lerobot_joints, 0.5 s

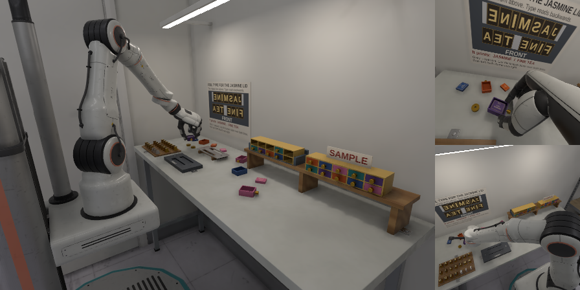R joints -43 11 115 -64 34 105, 566 373 80, 13 34 -93, 94 -34 1, 20, tips 22 38 176, 21 94 177, 9 64 89, -14 61 79, -31 60 72. Torso joints 339. Base. Camera -42 -792 405, 53 80 -28, 82 -57 -4
{"j1.pos": -42.5, "j2.pos": 11.4, "j3.pos": 115.0, "j4.pos": -64.4, "j5.pos": 33.9, "j6.pos": 104.9, "grip.pos": 14, "thumb_x.pos": 21.5, "thumb_y.pos": 38.1, "thumb_z.pos": 176.0, "index_x.pos": 21.1, "index_y.pos": 94.3, "index_z.pos": 177.3, "middle_x.pos": 9.1, "middle_y.pos": 63.9, "middle_z.pos": 89.1, "ring_x.pos": -14.3, "ring_y.pos": 61.1, "ring_z.pos": 79.2, "little_x.pos": -31.3, "little_y.pos": 59.9, "little_z.pos": 72.0, "t1.pos": 339.1, "forward.pos": 0.0, "left.pos": 0.0, "turn_left.pos": 0.0}

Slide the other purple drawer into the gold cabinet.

{"j1.pos": -35.9, "j2.pos": -4.2, "j3.pos": 129.1, "j4.pos": -65.8, "j5.pos": 44.0, "j6.pos": 108.1, "grip.pos": 3, "thumb_x.pos": 22.7, "thumb_y.pos": 53.7, "thumb_z.pos": 171.8, "index_x.pos": 23.3, "index_y.pos": 79.5, "index_z.pos": 173.4, "middle_x.pos": 9.1, "middle_y.pos": 63.9, "middle_z.pos": 89.0, "ring_x.pos": -14.5, "ring_y.pos": 61.5, "ring_z.pos": 78.8, "little_x.pos": -30.7, "little_y.pos": 59.8, "little_z.pos": 72.0, "t1.pos": 339.1, "forward.pos": 0.0, "left.pos": 0.0, "turn_left.pos": 0.0}
